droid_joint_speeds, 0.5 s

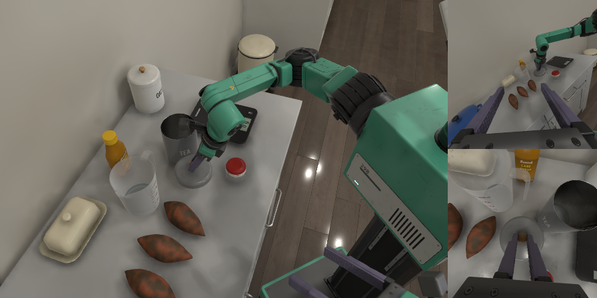R joints -32 64 33 120 -130 84 54, 385 -395 111, 32 -27 -91, -64 -77 0, 19. L joints 12 42 10 133 -80 75 -44, 348 53 371, 31 -89 -33, -93 -22 -29, 80. Torso joints 866. Camera 559 168 920, -27 -56 -79, -90 43 0

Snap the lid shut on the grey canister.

[0.21, 0.16, 0.33, 0.04, 0.33, 0.46, -0.06, 1.00, 0.00, 0.00, 0.00, 0.00, 0.00, 0.00, 0.00, 0.00, 0.000]
